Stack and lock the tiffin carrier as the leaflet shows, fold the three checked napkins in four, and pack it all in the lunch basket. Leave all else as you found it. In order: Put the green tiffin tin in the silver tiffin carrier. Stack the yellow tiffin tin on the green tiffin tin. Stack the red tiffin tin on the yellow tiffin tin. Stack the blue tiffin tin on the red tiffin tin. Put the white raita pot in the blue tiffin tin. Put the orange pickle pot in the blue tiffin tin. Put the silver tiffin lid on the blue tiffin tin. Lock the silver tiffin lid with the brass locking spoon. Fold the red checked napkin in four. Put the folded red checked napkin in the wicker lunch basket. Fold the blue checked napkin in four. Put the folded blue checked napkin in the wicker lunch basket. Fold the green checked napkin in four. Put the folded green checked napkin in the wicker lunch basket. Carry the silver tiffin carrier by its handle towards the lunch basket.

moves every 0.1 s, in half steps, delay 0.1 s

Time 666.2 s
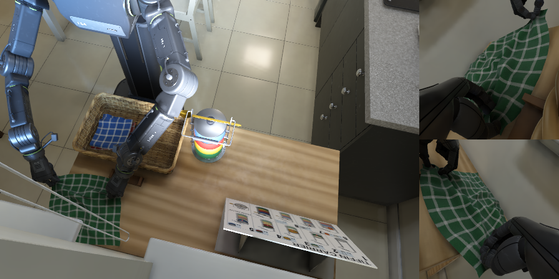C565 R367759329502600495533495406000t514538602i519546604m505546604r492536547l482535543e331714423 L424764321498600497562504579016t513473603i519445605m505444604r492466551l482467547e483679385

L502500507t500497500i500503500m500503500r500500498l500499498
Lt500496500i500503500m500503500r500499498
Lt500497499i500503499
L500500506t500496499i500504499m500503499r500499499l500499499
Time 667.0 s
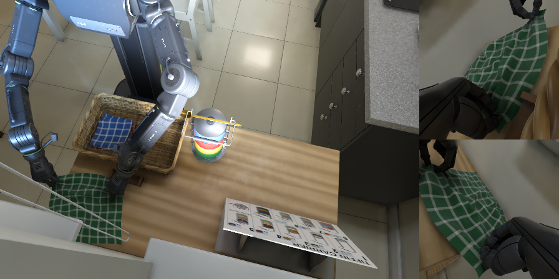C565 R367759329502600495533495406000t514538602i519546604m505546604r492536547l482535543e331714423 L425764321498600497562504579005t513468603i519451605m505450604r492465548l482465543e484679385

Lt500503501r500501503l500501503
Lr500501503
Lt500501501m500501500r500501503l501501502
Lt500497499i500503499m500503499r500500501l501500501
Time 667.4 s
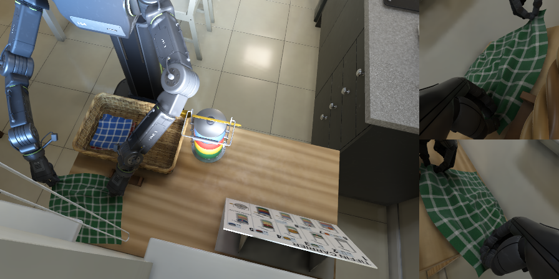C565 R367759329502600495533495406000t514538602i519546604m505546604r492536547l482535543e331714423 L425764322498600497562504579007t513469603i519450605m505449604r492466551l482466546e484679385

Lt500494499i500504499m500504499r500499498l500499499
Lt501494498r500500498l500500498
Li500503499m500503499r500500498l500500498
Lt500495498r499500498l500499498
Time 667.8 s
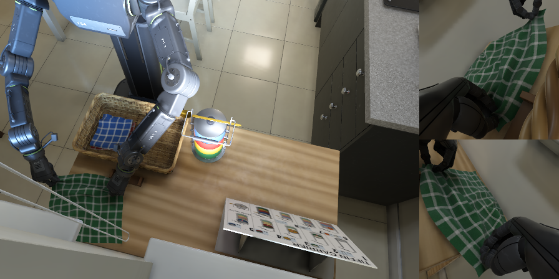C565 R367759329502600495533495406000t514538602i519546604m505546604r492536547l482535543e331714423 L425764322498600497562504579000t514466602i520453604m505453604r492466550l482466545e484679385

Lt500496499l500499498
Lr500499498
hold
Li499503500m500502500
Lr500499499
Li499503499m499503499
Lt500495498i499503499
hold
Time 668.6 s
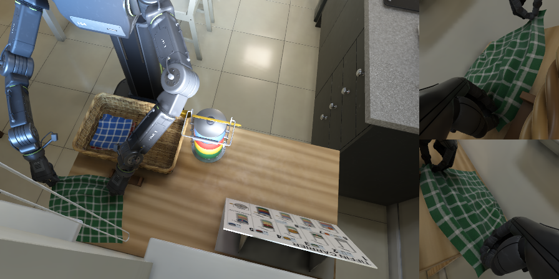C565 R367759329502600495533495406000t514538602i519546604m505546604r492536547l482535543e331714423 L425764322498600497562504579000t513466603i519454605m505454604r492464547l482465543e484679385

hold
L499492502
L500482500i500503499
L498474499
L498470499
L497470497
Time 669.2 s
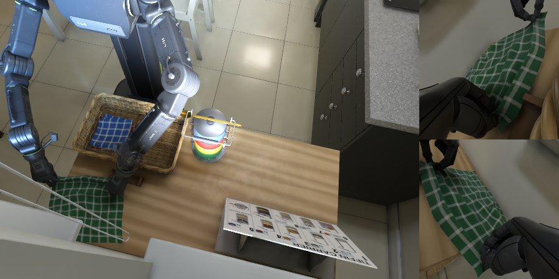C565 R367759329502600495534495406000t514538602i519546604m505546604r492536547l482535543e331714423 L425762321498600497562504579000t513466603i519454605m505454603r492464547l482465543e485678385

L498474499
L498482499
hold
hold
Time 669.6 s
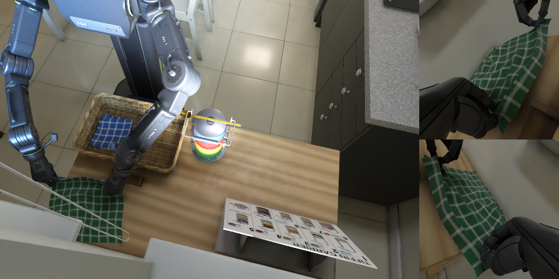C565 R367759329502600495533495406000t513538602i519546604m505546604r492536547l482535543e331714423 L425758320498600497562504579000t513466602i519454605m505454603r492464547l482465543e486676385

hold
hold
R500496503e500490494 L499496504
R500490503e500484494 L499490504e494490498
R499480502e501476496 L499480504e494482498
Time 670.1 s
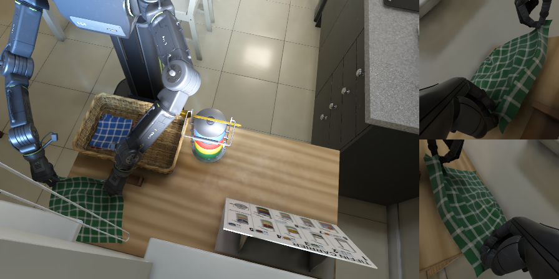C565 R367759329502600495534495406000t513538602i519546604m505546604r492536547l482535543e331713423 L425757320498600497562504579000t513466602i519454605m505454603r492464547l482465543e485675385

R499470502e503468497 L499470504e496472499
R500460503e504460498 L499460504e496464499
R499450504e503452497 L500450503e496456499
R499442504e503446497 L500442503e498448499
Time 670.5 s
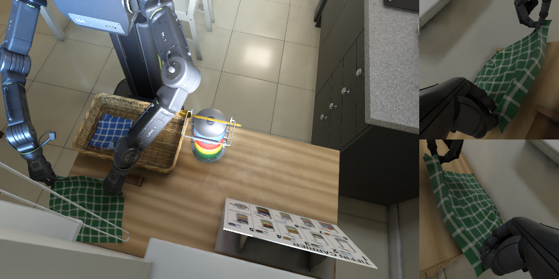C565 R367754329502600495533495406000t513538602i519546604m505546604r492536547l482535543e330708423 L425753320498600497562504579000t513466602i519454605m505454603r492464547l482465543e485671385

R500434503e501442496 L499434504e500442500
R500436503e503444497 L499436504e498444499
R500442503e503444497 L499442504e497448500
R499444502e503444497 L500444503e496448499
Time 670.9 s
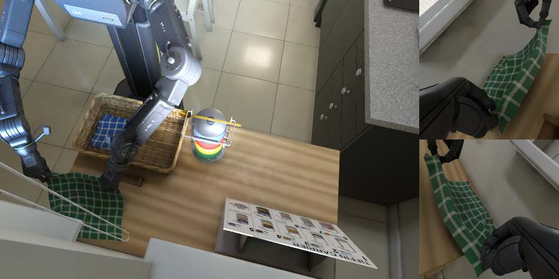C565 R367744329502600495533495406000t513538602i519546604m505546604r492536547l482535543e330699423 L425742320498600497562504579000t513466602i519454605m505454603r492464547l482465543e486661385

R499448502e504446495 L500448503e496450499
R500448503e503448497 L499446504e496450499
R500450503e504450498 L499448504e496454499
R499450504e504450498 L499450504e496454499
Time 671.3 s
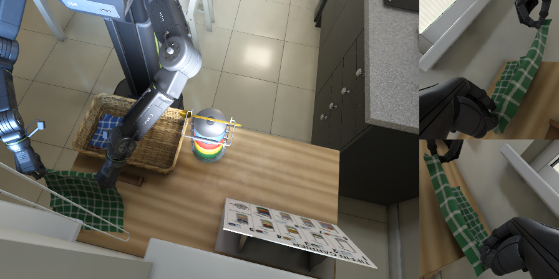C565 R367735329502600495533495406000t513538602i519546604m505546604r492536547l482535543e330690422 L425733320498600497562504579000t513466602i519454605m505454603r492464547l482465543e486651385

R499448504e504448498 L499448504e496452499
R500444503e503446497 L499446504e496450499
R500448503e505448497 L499448504e494452498
R499448502e505446497 L500448503e496452499
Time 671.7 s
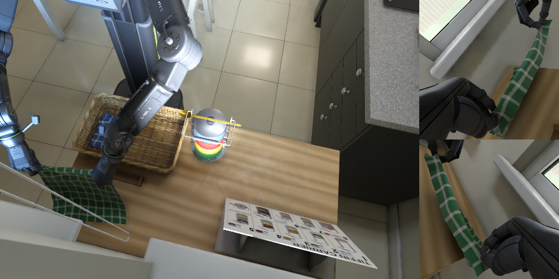C565 R367726329502600495533495406000t513538602i519546604m505546604r492536547l482535543e330681423 L425724320498600497562504579000t513466602i519454605m505454603r492464547l482465543e486643385

R500446503e505446497 L499446502e496450499
R500442503e503444497 L499444504e496448499
R500446503e503446497 L499446504e496450499
R497448503e503446497 L499446504e496452499
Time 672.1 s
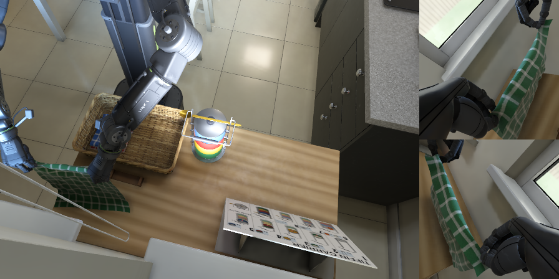C565 R367717329502600495533495406000t513538602i519546604m505546604r492536547l482535543e330672423 L425715320498600497562504579000t513466602i519454605m505454603r492464547l482465543e486634385

R497448503e505446497 L499448504e496452499
R499444504e505444497 L499444504e496448499
R500444503e505444497 L499444504e494446498
R500444503e504444495 L499444504e494448498
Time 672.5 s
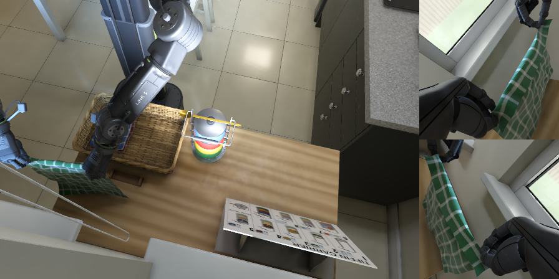C565 R367708329502600495533495406000t513538602i519546604m505546604r492536547l482535543e330663423 L425706320498600497562504579000t513466602i519454605m505454603r492464547l482465543e486624385

R500446503e504446495 L499448504e494450498
R499446504e503446497 L499446504e496452499
R499446504e505446497 L499446504e496450499
R499450504e505444497 L499448504e494450498
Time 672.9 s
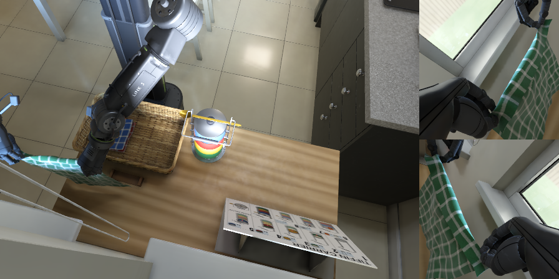C565 R367698329502600495533495406000t513538602i519546604m505546604r492536547l482535543e330654423 L425697320498600497562504579000t513466602i519454605m505454603r492464547l482465543e486615385

R500456503e508446496 L499456504e491454498
R500466503e508456496 L499466504e491466498
R500476503 L499478504e493476499
Re504486495 L499488504e496492499
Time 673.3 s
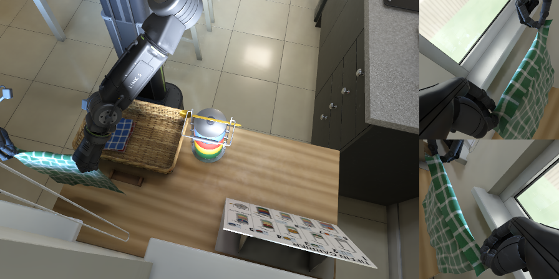C565 R367691329502600495533495406000t513538602i519546604m505546604r492536547l482535543e330645423 L425689320498600497562504579000t513466602i519454605m505454603r492464547l482465543e485607385

hold
hold
hold
hold
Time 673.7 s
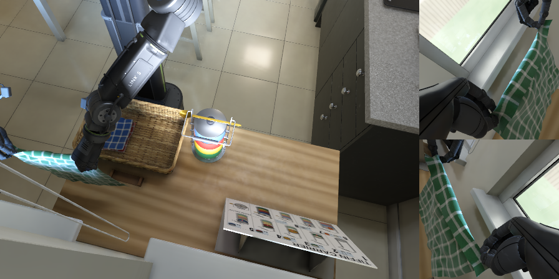C565 R367689329502600495533495406000t513538602i519546604m505546604r492536547l482535543e330643423 L425688320498600497562504579000t513466602i519454605m505454603r492464547l482465543e485606385

hold
hold
hold
hold
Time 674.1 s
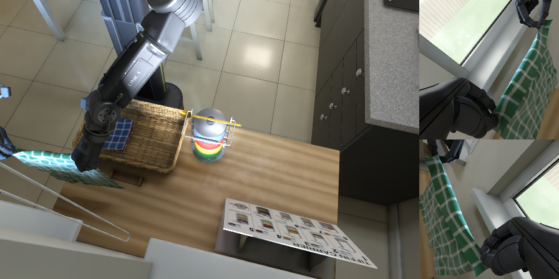C565 R367689329502600495533495406000t513538602i519546604m505546604r492536547l482535543e330643423 L425688320498600497562504579000t513466602i519454605m505454603r492464547l482465543e485606385

hold
hold
hold
hold
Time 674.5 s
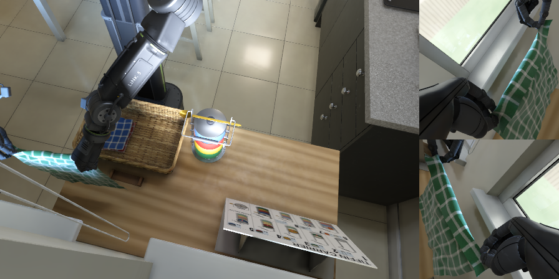C565 R367689329502600495533495406000t513538602i519546604m505546604r492536547l482535543e330643423 L425688320498600497562504579000t513466602i519454605m505454603r492464547l482465543e485606385

hold
hold
R507490511 L507490511
R516480521500502500500 L513482519500502500500
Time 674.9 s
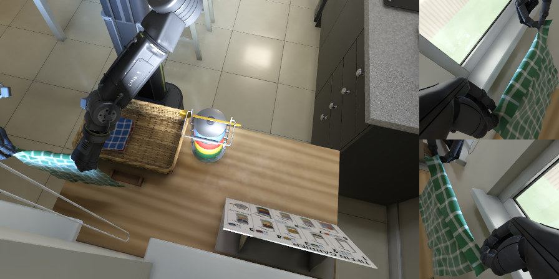C565 R367689329502600495533495406000t513538602i519546604m505546604r492536547l482535543e330643423 L425688320498600497562504579000t513466602i519454605m505454603r492464547l482465543e486605385

R531468534 L525470529500504500500
R542458543500504500500 L533460538500506500500
R547452550 L539454544500506500500
R548450551 L541454545500506500500
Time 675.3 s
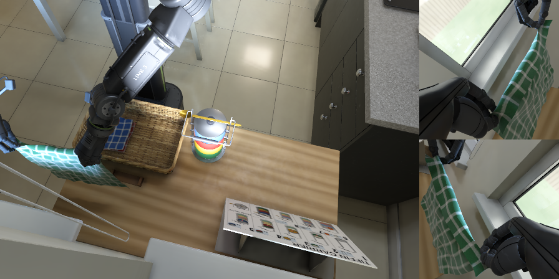C565 R371685333502600495532495406000t513538602i519546604m505546604r492536547l482535543e329645425 L428684323498600497563504578000t513466602i519454605m505454603r492464547l482465543e492603387

R550450553503502500500 L541456545500506500500
R550452550503504500500 L539456544500506500500e558488536
R540458542 L532462537502506501500
R531468534 L525470529
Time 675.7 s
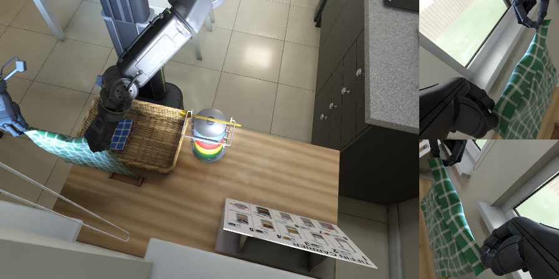C565 R380676342501600496531495405000t513538602i519546604m505546604r492536547l482535543e328646426 L436676331497600496566505575000t513466602i519454605m505454603r492464547l482465543e502599393

R519480521 L514482517500504500500
hold
hold
hold
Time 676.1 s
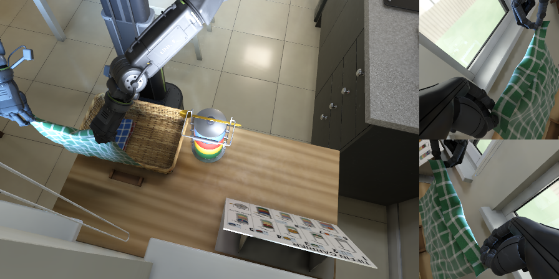C565 R385672346501600496530496405000t513538602i519546604m505546604r492536547l482535543e328646426 L439672334497600496567505574000t513466602i519454605m505454603r492464547l482465543e507598397

hold
hold
hold
R499498504 L498498506
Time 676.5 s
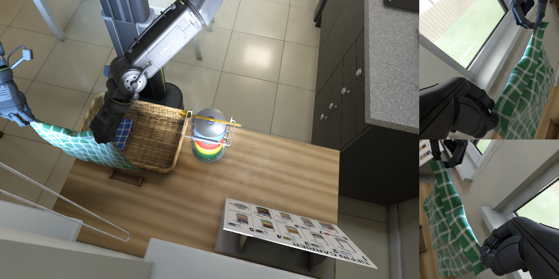C565 R384672346501600496530496405000t513538602i519546604m505546604r492536547l482535543e328646426 L439672334497600496568505574000t513466602i519454605m505454603r492464547l482465543e507598397

hold
hold
R497498503
hold
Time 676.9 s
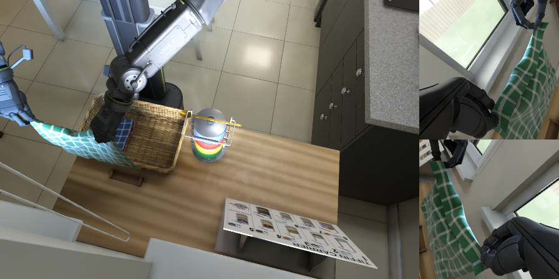C565 R385672346501600496530496405000t513538602i519546604m505546604r492536547l482535543e329646426 L439672334497600496568505574000t513466602i519454605m505454603r492464547l482465543e507598397

hold
hold
hold
hold
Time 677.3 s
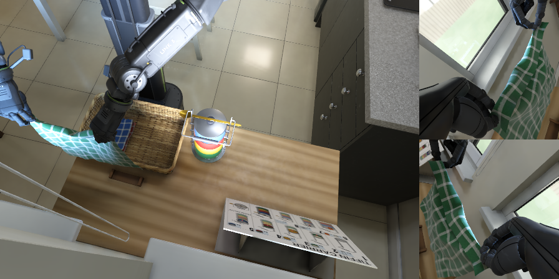C565 R384672346501600496530496405000t513538602i519546604m505546604r492536547l482535543e328646426 L439672334497600496568505574000t513466602i519454605m505454603r492464547l482465543e507598397

hold
R499498504
hold
hold
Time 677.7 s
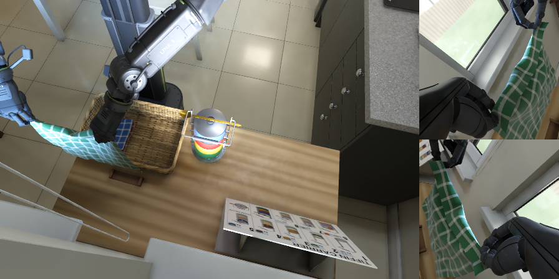C565 R384672346501600496530496405000t513538602i519546604m505546604r492536547l482535543e328646426 L439672334497600496568505574000t513466602i519454605m505454603r492464547l482465543e507598397

hold
hold
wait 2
B500502500
B500506500
